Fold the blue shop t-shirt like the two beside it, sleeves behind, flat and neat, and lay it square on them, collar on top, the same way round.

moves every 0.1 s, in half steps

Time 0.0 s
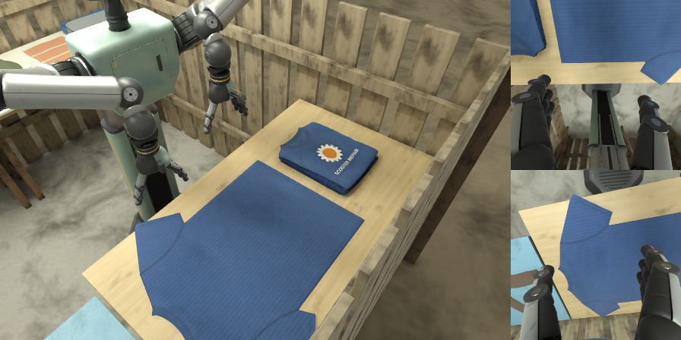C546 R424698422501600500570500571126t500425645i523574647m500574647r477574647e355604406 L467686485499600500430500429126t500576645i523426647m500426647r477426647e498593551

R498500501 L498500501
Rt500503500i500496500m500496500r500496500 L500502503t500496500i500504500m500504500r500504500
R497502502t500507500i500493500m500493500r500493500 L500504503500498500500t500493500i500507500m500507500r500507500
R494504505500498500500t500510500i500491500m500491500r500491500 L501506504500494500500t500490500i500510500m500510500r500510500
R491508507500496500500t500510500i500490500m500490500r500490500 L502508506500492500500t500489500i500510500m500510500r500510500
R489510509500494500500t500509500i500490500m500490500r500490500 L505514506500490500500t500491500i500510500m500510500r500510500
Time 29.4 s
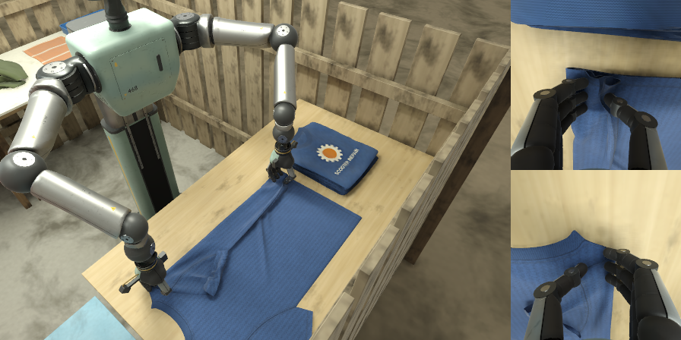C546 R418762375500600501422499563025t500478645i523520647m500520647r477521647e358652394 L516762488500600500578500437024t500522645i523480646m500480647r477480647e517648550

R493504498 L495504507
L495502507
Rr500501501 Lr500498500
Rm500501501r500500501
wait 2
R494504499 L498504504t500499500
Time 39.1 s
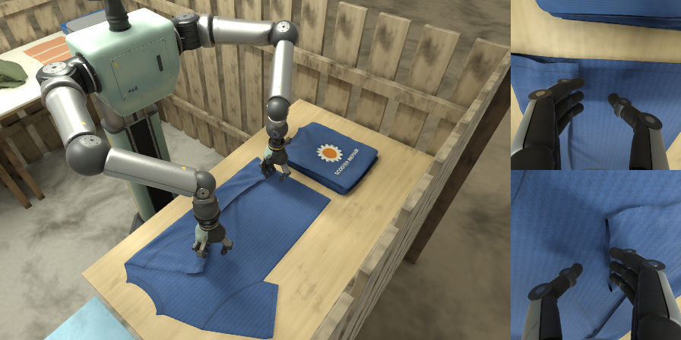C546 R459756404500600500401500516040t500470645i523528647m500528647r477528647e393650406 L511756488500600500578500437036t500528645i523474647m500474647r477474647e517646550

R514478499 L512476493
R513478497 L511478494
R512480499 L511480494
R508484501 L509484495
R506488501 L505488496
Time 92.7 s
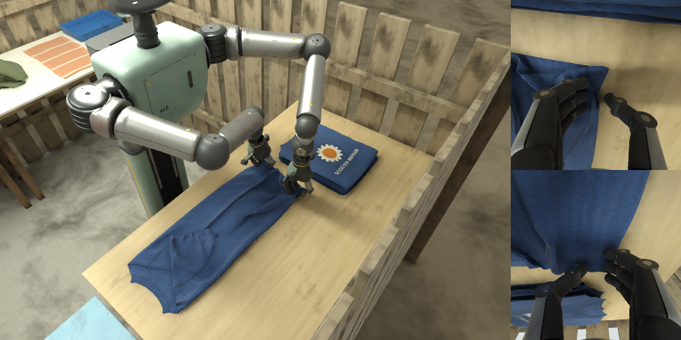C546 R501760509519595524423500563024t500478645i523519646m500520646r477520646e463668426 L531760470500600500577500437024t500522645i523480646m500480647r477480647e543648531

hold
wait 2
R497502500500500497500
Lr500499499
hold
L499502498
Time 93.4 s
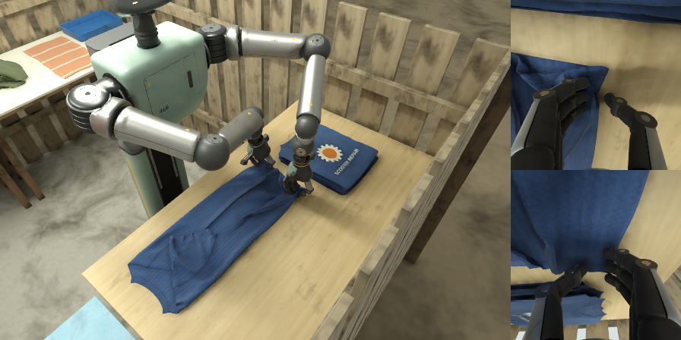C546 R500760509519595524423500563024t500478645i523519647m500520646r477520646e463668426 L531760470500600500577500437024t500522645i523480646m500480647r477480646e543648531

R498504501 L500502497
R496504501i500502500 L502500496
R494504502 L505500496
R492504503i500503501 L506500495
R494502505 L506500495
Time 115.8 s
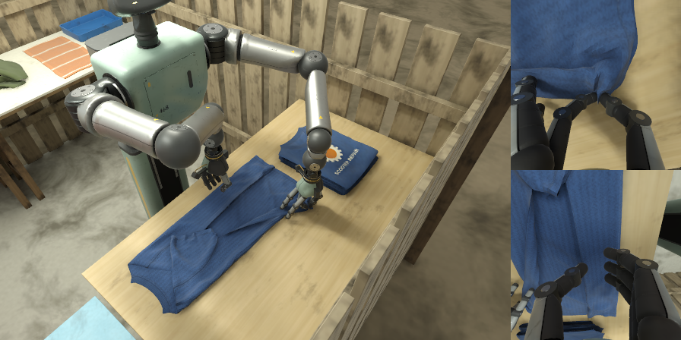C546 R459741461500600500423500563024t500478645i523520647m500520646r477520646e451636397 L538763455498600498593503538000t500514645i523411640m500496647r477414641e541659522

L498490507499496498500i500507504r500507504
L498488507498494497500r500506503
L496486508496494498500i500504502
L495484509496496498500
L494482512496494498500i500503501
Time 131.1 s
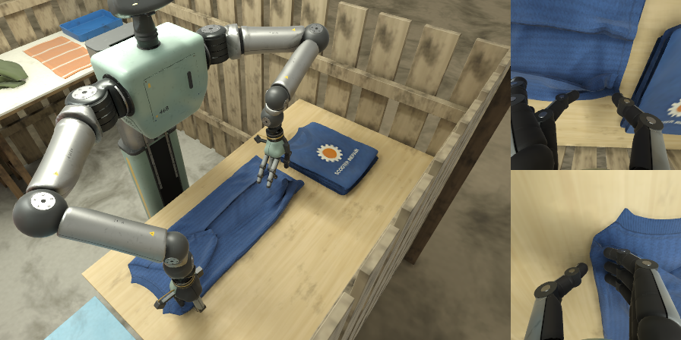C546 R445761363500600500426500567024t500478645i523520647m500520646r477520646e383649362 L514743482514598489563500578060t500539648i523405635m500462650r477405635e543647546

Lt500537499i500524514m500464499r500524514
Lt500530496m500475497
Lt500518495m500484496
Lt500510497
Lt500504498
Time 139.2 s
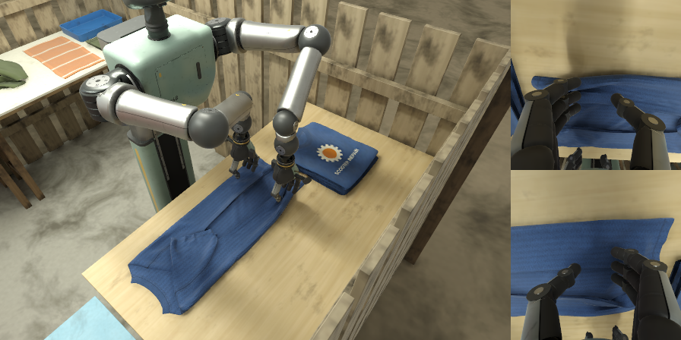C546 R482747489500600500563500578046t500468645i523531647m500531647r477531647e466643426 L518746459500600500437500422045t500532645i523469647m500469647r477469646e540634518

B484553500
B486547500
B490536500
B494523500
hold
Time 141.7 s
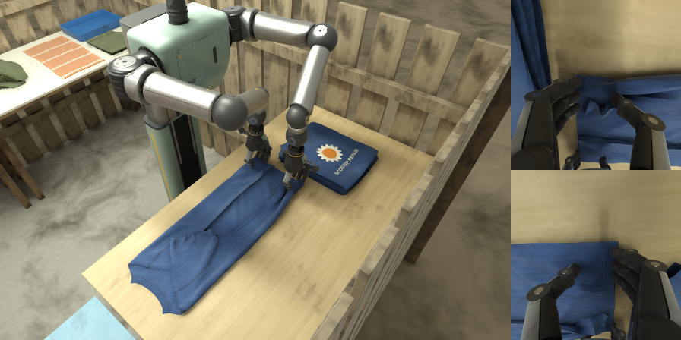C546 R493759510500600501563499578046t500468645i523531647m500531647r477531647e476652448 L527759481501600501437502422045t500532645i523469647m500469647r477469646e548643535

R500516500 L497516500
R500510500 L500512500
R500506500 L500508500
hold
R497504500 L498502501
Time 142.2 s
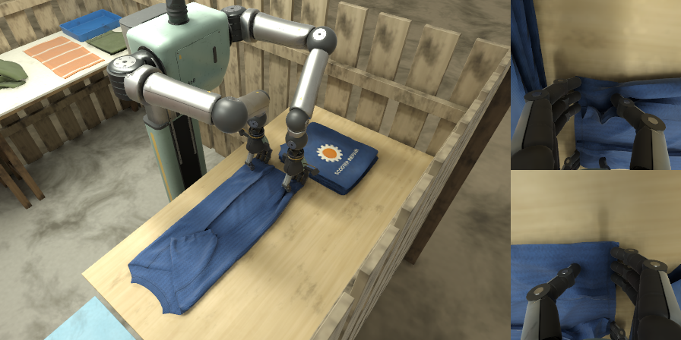C546 R493762510501600502563498578046t500467645i523531647m500531646r477531646e476653448 L527762481501600501437501422045t500532645i523469647m500469647r477469646e548645535

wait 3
L498502501
R500506500 L498504501
Lm500499500
R497504500i500501500 L500504500
Rm500501501 Lt500501501
Rr500501501
hold
L498504501
Rr500501500 L498506501
Lt500501500
hold
hold
R498506497t500503500i500497500m500496500r500496500 L497506500t500496500i500504500m500503500r500503500
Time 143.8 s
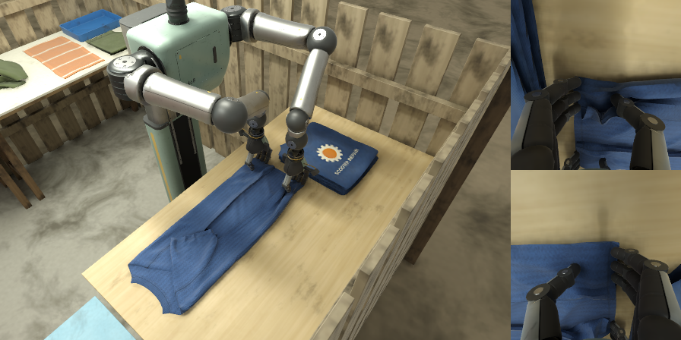C546 R493762510501600502563498578046t500467645i523531646m500531647r477531647e476653448 L527763481501600501437501422046t500532645i523469647m500469646r477469646e548645535

R495506497t500505500i500495500m500495500r500495500 L496506498t500495500i500505500m500505500r500505500
R493504495m500494500r500495500 L495506497i500505500
R492506493t500505500i500495500m500495500r500495500 L495506497t500495500i500505500m500505500r500505500
R493506495t500505500i500495500m500495500r500495500 L495506497t500495500i500505500m500505500r500505500
R493504495t500505500m500495500r500495500 L495506497t500495500i500505500r500505500
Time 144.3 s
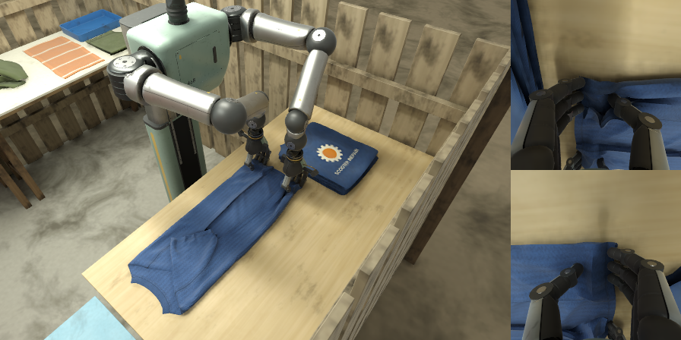C546 R493762509501600502563498578035t500472645i523525646m500525647r477525647e475653447 L526763479501600501437501422035t500527645i523476647m500474646r477475646e547645534

R493506495t500505500i500496500m500495500r500495500 L495506497t500495500i500505500m500504500r500505500
R492506493t500505500i500496500m500495500r500495500 L495506497t500495500i500505500m500504500r500505500
R492504493t500505500i500496500m500495500r500495500 L495506497t500496500i500505500m500504500r500505500
R495506494t500505500i500496500m500495500r500495500 L495506497t500496500i500505500m500504500r500505500
R495506494t500505500i500496500m500495500r500495500 L495506497t500496500i500505500m500504500r500505500
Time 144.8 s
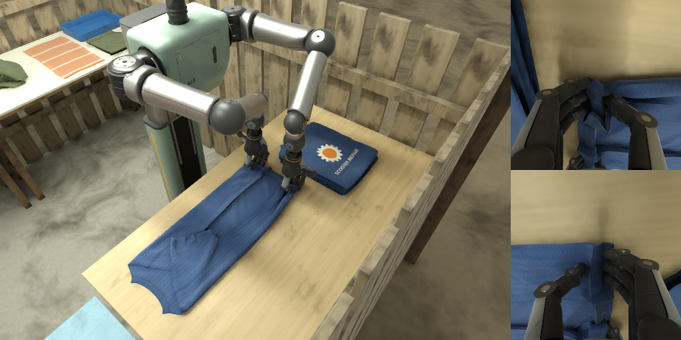C546 R491762508501600502563498578022t500478645i523520646m500518647r477518647e474653446 L525763478501600501437501422024t500521644i523483647m500479646r477482647e546645532

R493504495t500505500i500496500m500495500r500495500 L495506497t500496501i500506500m500504501r500505500
R493506495t500505500i500496500m500495500r500495500 L495506497i500506500m500504501r500505500
R493506495t500505500i500496500m500495500r500495500e498496494 L495506497t500496501i500506500m500504501r500505500
R492506493t500505500i500496500m500495500r500495500e499498498 L495506497t500495500i500506500m500505500r500506500
R493506495t500505500i500496500m500494500r500495500e499502498 L495506497t500495500i500506500m500506500r500506500
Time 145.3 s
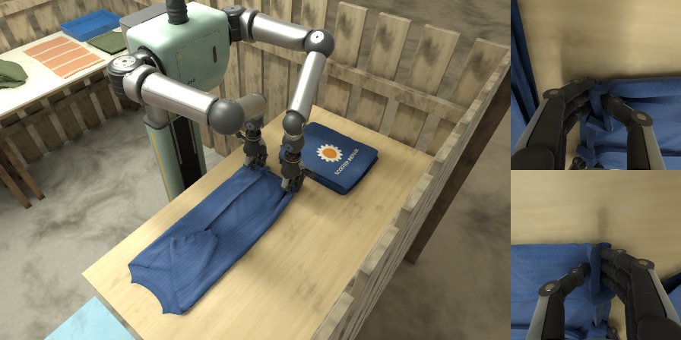C546 R490762507501600502563498578012t500484645i523515646m500514647r477512647e474652445 L525762477501600501437501422014t500516645i523490647m500484647r477488647e546645531

R495506497t500505500i500496500m500494500r500494500e499504498 Lt500495499i500507499m500506499r500506499
Rt500505499i500496500m500498499r500494499e500502500 Lt500495500i500507499m500507499r500507499
Rt500506500i500495500r500493499 L497508500t500499500i500507499r500507499
Rt500501500i500495500r500493499 Lm500506499r500507499
Ri500495500 Lm500501499r500507499
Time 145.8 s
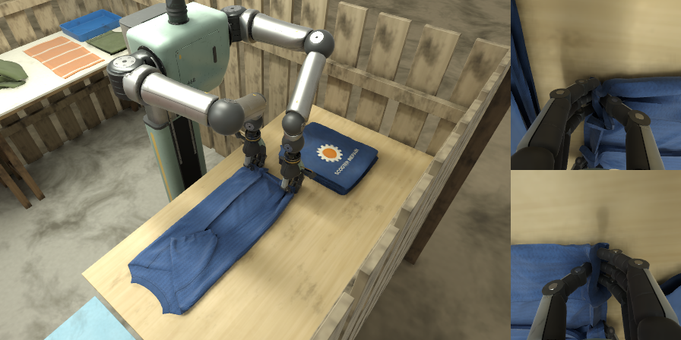C546 R490762506501600501563498578009t500487646i523510647m500513647r477507648e474652444 L524762477501600501437502422009t500514646i523496648m500488647r477493648e545645531

Rt500500499i500494500m500499500r500493499 Lt500493498i500505498m500504499r500505498
Ri500494500r500494499 Lt500481491i500510495m500510496r500510495
Ri500494500r500497499 Lt500471484i500516491m500516493r500515491
Ri500493499 Lt500470481i500517490m500517492r500516491
Rt500510496i500494497m500495498r500493497 Lt500472483i500515492
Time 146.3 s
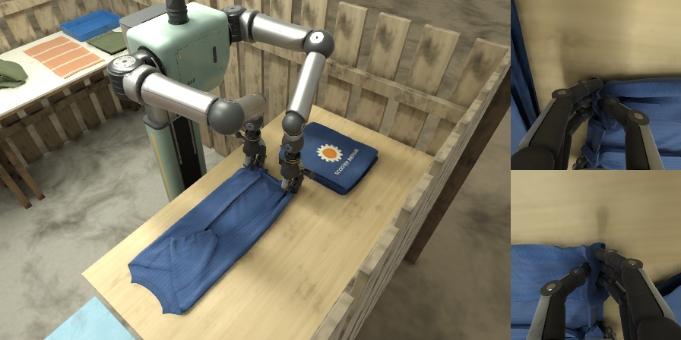C546 R490762506501600502563498578010t500485645i523505648m500513647r477504648e474652444 L524763477501600501437501422004t500510644i523502645m500489646r477497646e545646531

Rt500521490i500490494m500489496r500486494
R496506498t500530483i500485491m500484493r500481490 L497504500
R495502497t500528483m500484493 L496502498
R493498495 L495498497i500506497
R492492493t500525485 L492492493i500502499
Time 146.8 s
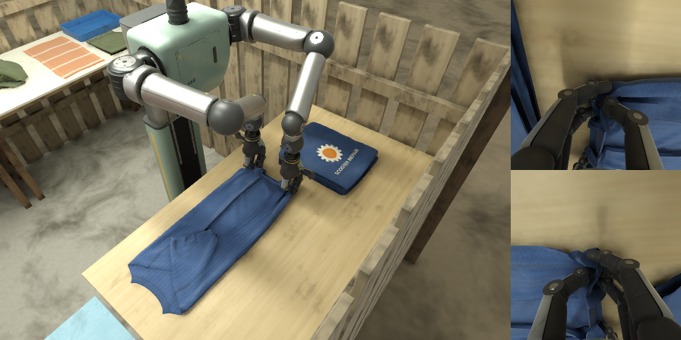C546 R490761506501600501563498578003t500492643i523496642m500513647r477500646e473652444 L524762476501600501437502422003t500508643i523512639m500487646r477498645e545645530

R490484490 L490484490500500500500
R487480490i500494497 L487478487
R485476487t500523486 L486474485
R484472482 L484472482
R481470479 L482470481
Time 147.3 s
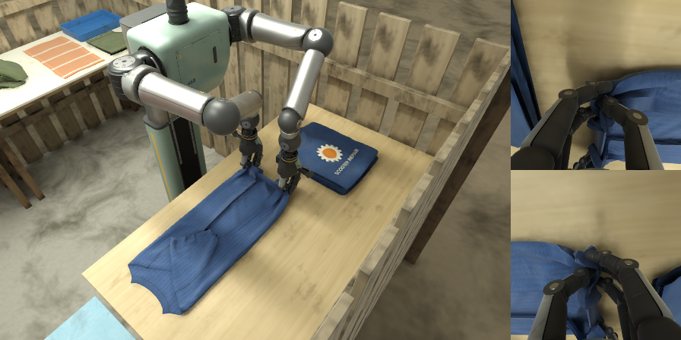C546 R487755502501600501563498578003t500493642i523495642m500513647r477499646e471647439 L521756472501600501437502422003t500507643i523513639m500486647r477498645e543642528

R480470480 L481468479
R478468479 L480466478
R477466477 L477464474
R477464474 L477464474
R477464474e475462474 L477464474
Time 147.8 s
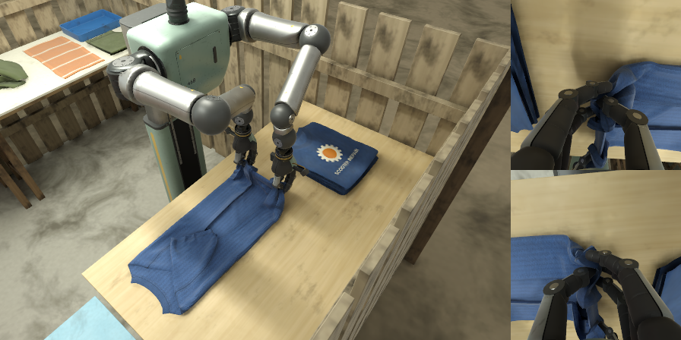C546 R481746495501600502563498578003t500493642i523495642m500513647r477499646e465640432 L515747466501600501437502422003t500507643i523513639m500486647r477498645e540637524

R475464474e474464480 L476464473
R475464474498500501500 L476464473498500501500
R475464474 L476462473
R475466474 L476464473
R475468474 L475468474
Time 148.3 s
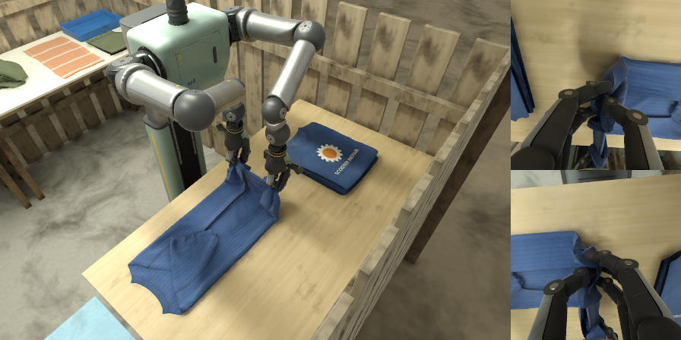C546 R475736488501600501563499578003t500493642i523495642m500513647r477499646e456631425 L509737458500600501437501422003t500507643i523513639m500486647r477498645e535632519

R477468474498502501500 L476468473
R479470476 L479470476
R478474479 L480472478
R480476480 L481476479
R481478482 L484478482
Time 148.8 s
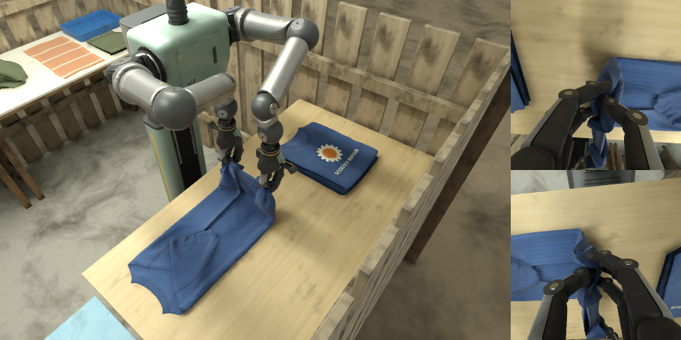C546 R469728481500600501563499577003t500493642i523495642m500513647r477499646e447625418 L504729451500600501437501423003t500507643i523513639m500486647r477498645e529629514

R485482484 L486482485498500501500
R489486489 L487486487
R489490493 L491490489
R493494495498500501500 L495492494
R496496498 L496496498
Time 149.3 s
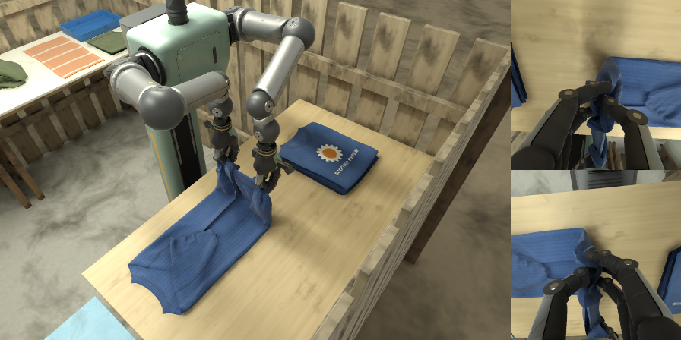C546 R466724477500600500563500577003t500493642i523495642m500513647r477499646e441623416 L501725448500600500437500423003t500507643i523513639m500486647r477498645e526627512

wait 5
L501500502
hold
hold
L500500503
hold
B500499500
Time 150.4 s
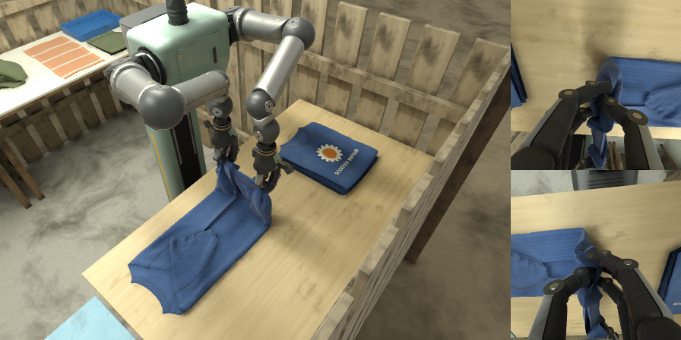C546 R466724477500600500563500578003t500493642i523495642m500513647r477499646e441622416 L501725448500600500437500423003t500507643i523513639m500486647r477498645e526627512

B500494500
B500485500
B500475500
B500464500
B500456500
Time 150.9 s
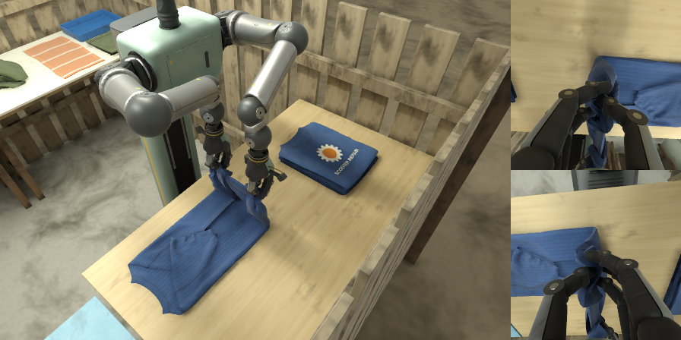C546 R459724468500600500563500578003t500493642i523495642m500513647r477499646e435622408 L493725438500600500437500423003t500507643i523513639m500486647r477498645e519627505

B500449500
B500443500
B500439501
Rm500482492 B501438500
B501436500
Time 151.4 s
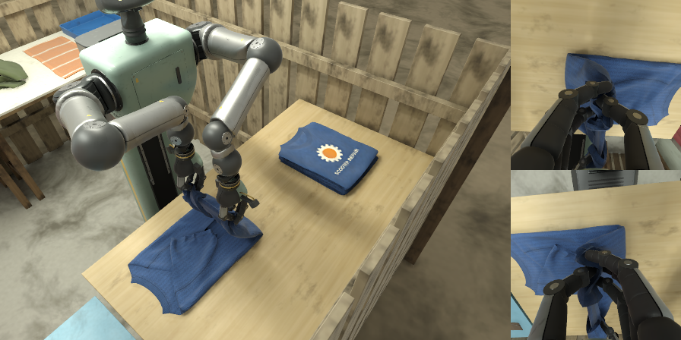C546 R438724442500600500563500578003t500493642i523495642m500513647r477499646e416622384 L473725413500600500437500423003t500507643i523513639m500486647r477498645e500627481

B500437500
B500441500
B500446500
L501498504 B500453500
B500462500
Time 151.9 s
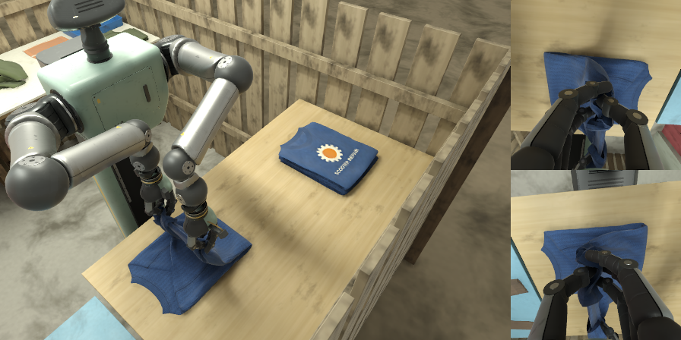C546 R419724419500600500563500578003t500493642i523495642m500513647r477499646e396622360 L454725390500600500437500423003t500507643i523513639m500486647r477498645e480627457

B500470500
B500480500
B500490500
hold
R501500504
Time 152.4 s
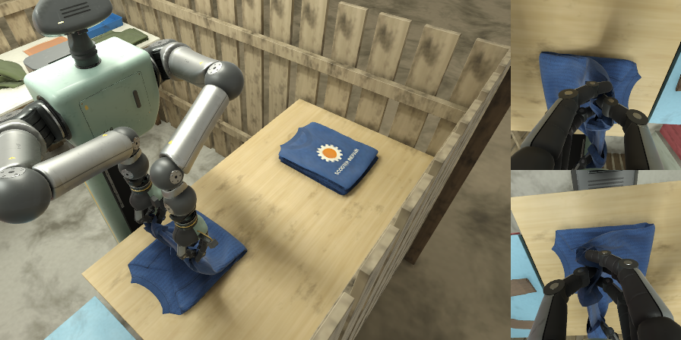C546 R415724414500600500563500578003t500493642i523495642m500513647r477499646e390622352 L450725384500600500437500423003t500507643i523513639m500486647r477498645e474627449

hold
hold
hold
hold
hold
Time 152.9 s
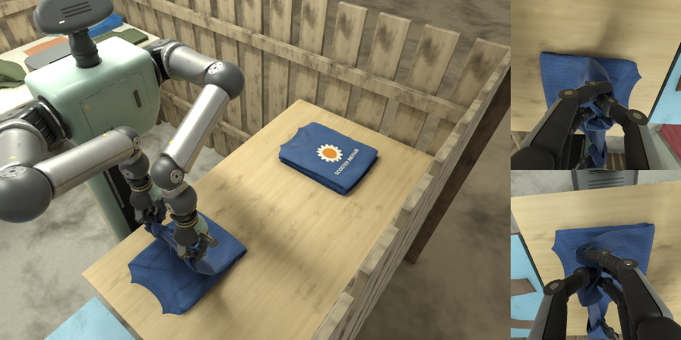C546 R415724414500600500563500578003t500493642i523495642m500513647r477499646e390622352 L450725384500600500437500423003t500507643i523513639m500486647r477498645e474627449

R501498504 L501498504
R502496506 L502494506
R505492509 L505490509
R508488514 L508488514
R512482519 L514484517
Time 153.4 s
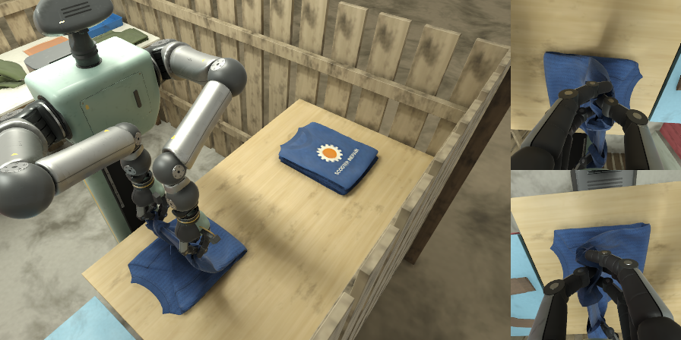C546 R417722416500600500563500578003t500493642i523495642m500513647r477499646e391621354 L451723386500600500437500423003t500507643i523513639m500486647r477498645e476626451

R513480520 L516480520
R516478523 L517478525e512472521
R520476525 L518474526e510462525
R519474528 L521472527e515468529
R522474531 L522472531e519476531
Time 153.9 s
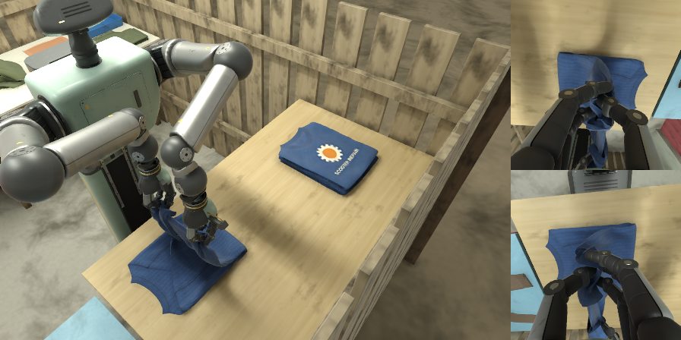C546 R422715422500600500563500578003t500493642i523494642m500513647r477499646e396616359 L456716393500600500437500422003t500507643i523513639m500486647r477498645e480618458

R526472533 L525472532
R526472533 L526472533
R526472536 L527472535
R527474537 L526474536
R527474537e520478535 L527474537
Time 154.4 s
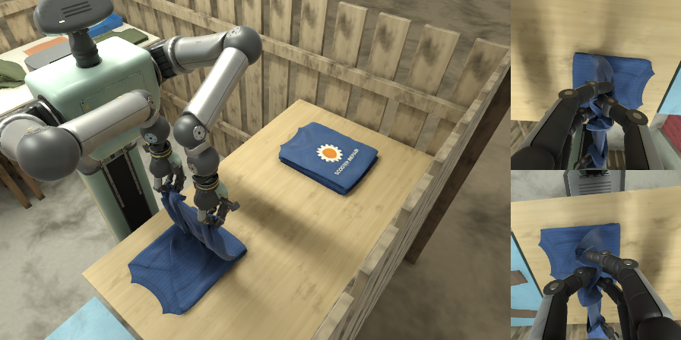C546 R429708431500600500563500578003t500493642i523494642m500513647r477499646e402612367 L464709402500600500437500423003t500507643i523513639m500486647r477498645e486613468

R527474537e515464542 L528474536
R527476535e512458544 L528476536e509472541
R527478535e514468540 L527476537e503464543
R526480536 L526478536e505472539
R524480534 L526480533
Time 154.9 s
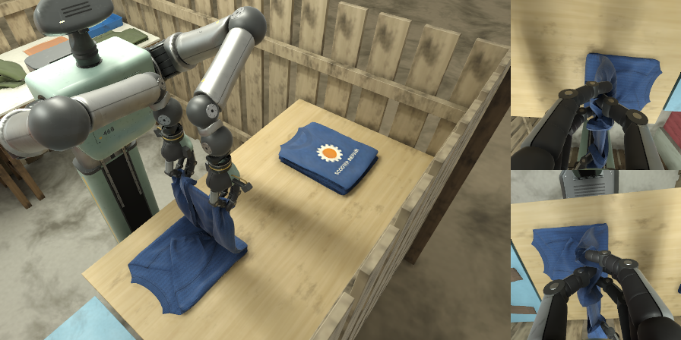C546 R437702441500600500563500578003t500493642i523494642m500513647r477499646e406603378 L472702412500600500437500423003t500507643i523513639m500486647r477498645e489606479

R525482532 L523482530
R523484530 L522484531
R519486528 L519486528
R517488525 L516488523
R513492520 L515490519
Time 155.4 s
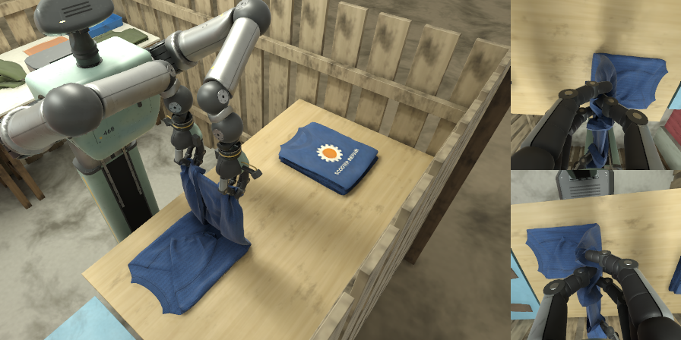C546 R443698448500600500563500578003t500493642i523494642m500513647r477499646e410602385 L478698419500600500437500423003t500507643i523513639m500486647r477498645e491604488

R511494517 L511492514
R507494512r500486492 L506494511
R503496508 L503496508
hold
hold
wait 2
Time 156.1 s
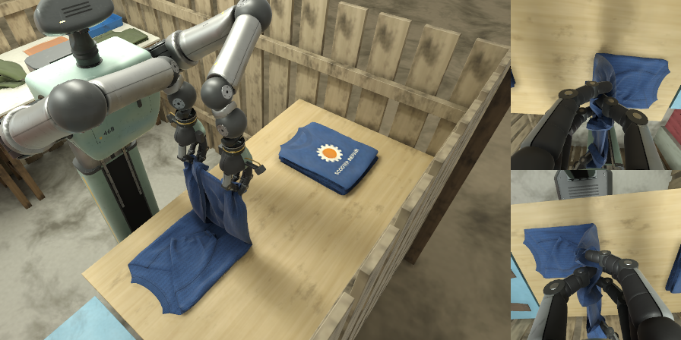C546 R445697450500600500563500578003t500493642i523494642m500513647r477499646e411601388 L479697421500600500437500423003t500507643i523513639m500486647r477498645e492603491

hold
L497500500
hold
L497500500
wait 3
R496502501 L497502500
R496504501
R496506498 L496506498
R496508498 L496508498
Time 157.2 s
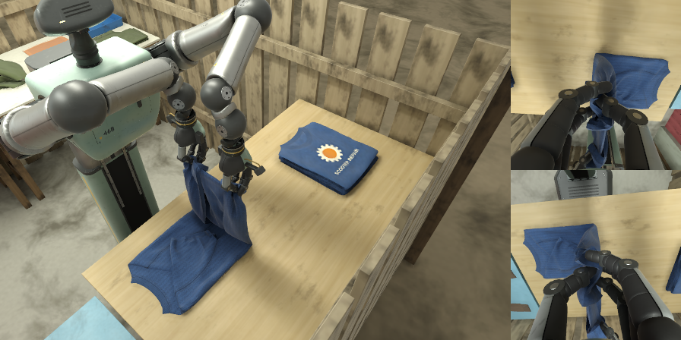C546 R445697450500600500563500578003t500493642i523494642m500513647r477499646e412602388 L479698421500600500437500423003t500507643i523513639m500486647r477498645e492604491

R495512497 L495512497
R492514496 L493514495
R492516496 L492516493
R492518493 L492518493
R491520492 L491520492
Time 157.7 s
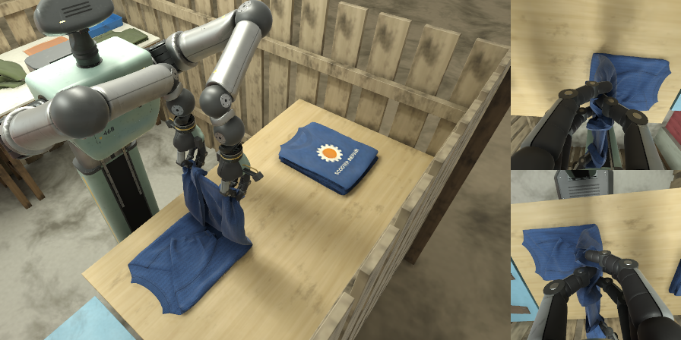C546 R444701449500600500563500578003t500493642i523494642m500513647r477499646e412604386 L478702419500600500437500423003t500507643i523513639m500486647r477498645e492606488

R490522490 L491520492
R487522490 L490522490
R486522488e498506491 L487524487498500501500
R486524485 L486524485
R485524484 L486522485498500501500
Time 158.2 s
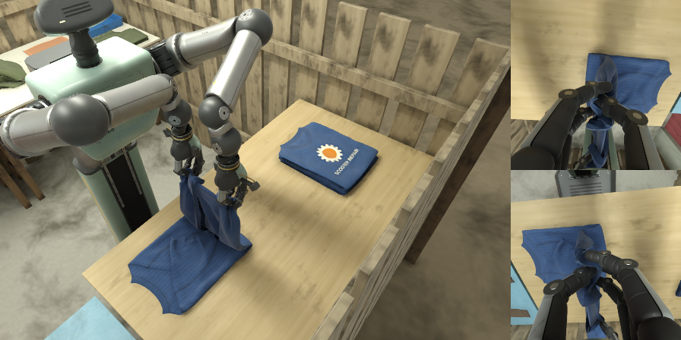C546 R441707445500600500563500578003t500493642i523494642m500513647r477499646e412607383 L475708416499600500437499423003t500507643i523513639m500486647r477498645e493609483

R482526484 L483524485497500502500
R482526484 L482524481
R481526482 L481526479
R480526478 L481526479497500500500
R477526477 L480526478496500501500
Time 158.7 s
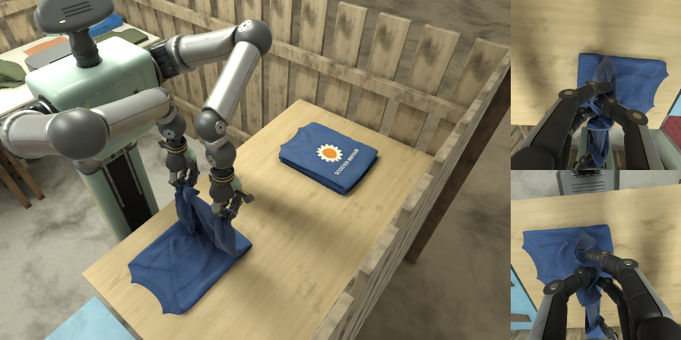C546 R436715440500600500563500578003t500493642i523494642m500513647r477499646e411611378 L471715411498600498437497423003t500507643i523513639m500486647r477498645e492614478

R477526477 L479526476497500502500e494514477
R477526477 L477526474497500502500
R476526476 L477526474
R475526474 L476526476497500502500
R475526474 L477526474
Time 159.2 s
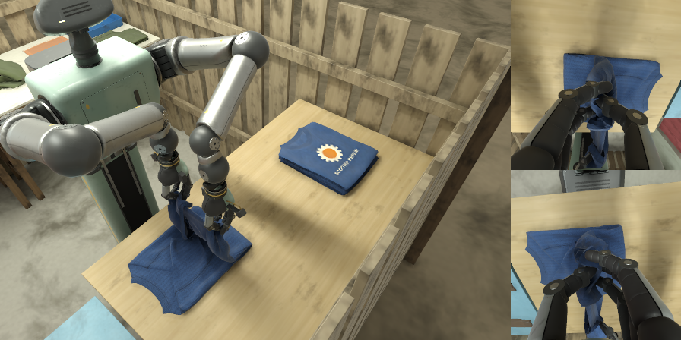C546 R431722433500600500563500578003t500493642i523494642m500513647r477499646e409615372 L465722403496600495437494423003t500507643i523513639m500486647r477498645e490619471

R475526474e487510480 L477526474497498502500
R477526474 L476526473
R477528474 L475528474497500502500
R475528474 L477528474
R476528476 L479528476497500502500
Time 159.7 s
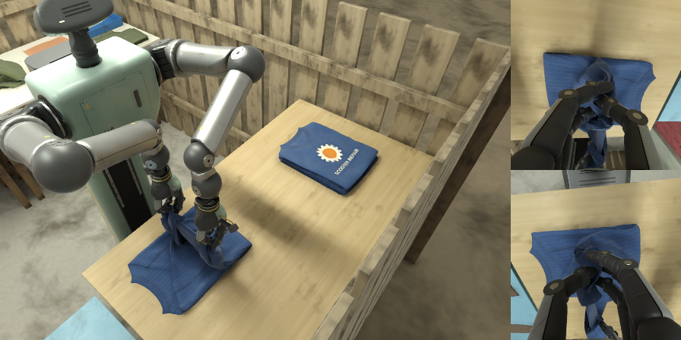C546 R425729425500600500563500578003t500493642i523494642m500513647r477499646e405620365 L459730396494600494437491423003t500507643i523513639m500486647r477498645e487625463

R477528477 L479526476494500502500
R476528476 L479528476494500502500
R476526476 L479526476495500504500
R477526477 L477526477495500504500
R480524478 L479524476495500504500
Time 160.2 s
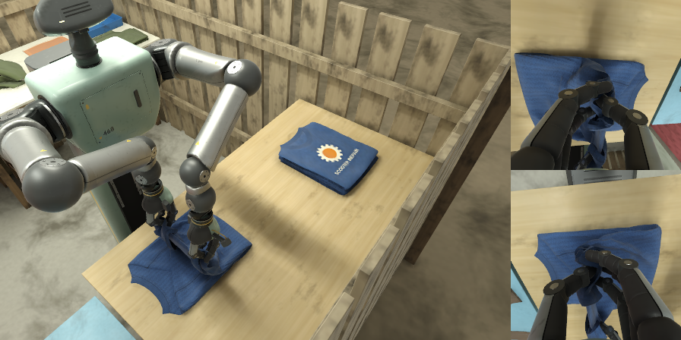C546 R419736419500600500563500578003t500493642i523494642m500513647r477499646e401625359 L454737390491599490437487423003t500507643i523513639m500486647r477498645e485631458

R480524478 L480524478495500504500
R478524479e483512485 L482522476
R478524479 L481522479496500501500
R478522479 L480522480495500504500
R480520480 L482520481495500504500
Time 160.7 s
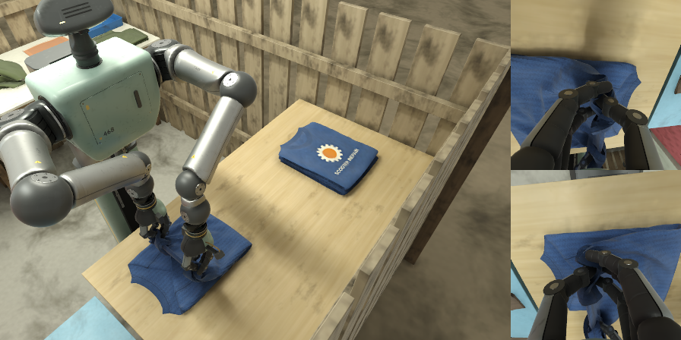C546 R414743412500600500563500578003t500493642i523494642m500513647r477499646e396630354 L448744383489598486438482424003t500507643i523513639m500486647r477498645e482638454

R482520481 L482522481
R484520482 L485518481496500501500
R483518485 L484518482497500502500
R485516487 L485516484497500502500
R485516487e474526480 L486514485497498502500
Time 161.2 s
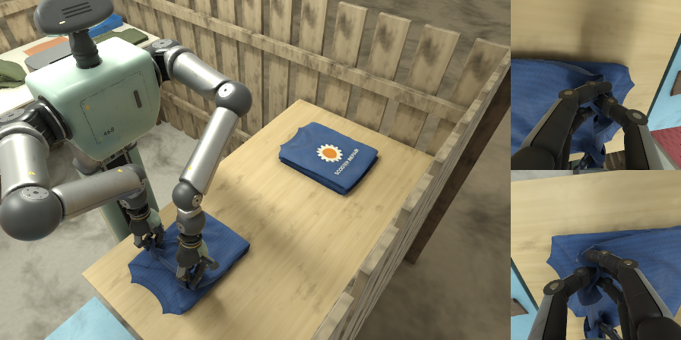C546 R409748407500600500563500578003t500493642i523494642m500513647r477499646e391634350 L443749377487598484438479424003t500507643i523513639m500486647r477498645e479643450

R487514487e475530481 L489514489497498502500
R489512489e476522483 L489514489
R490512490e479524486 L491510489497500500500
R489510493e480524488 L491510492497500502500
R491506495e477524487 L492508493
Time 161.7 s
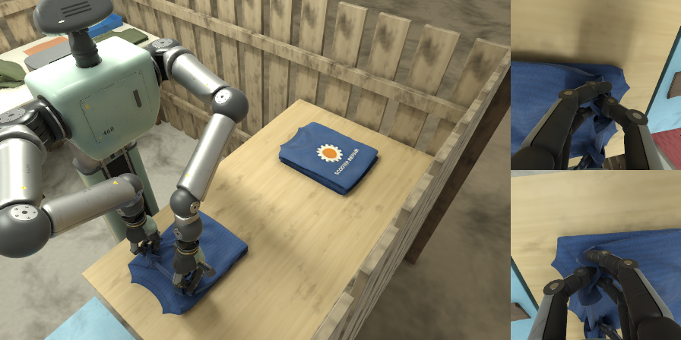C546 R406752403500600500563500577003t500493642i523494642m500513647r477499646e384641345 L441752374485597482439476424003t500507643i523513639m500486647r477498645e477646448

R493506495e483520491 L495506497
R496506498 L496502498
R497502500 L499500498
L498502501
hold
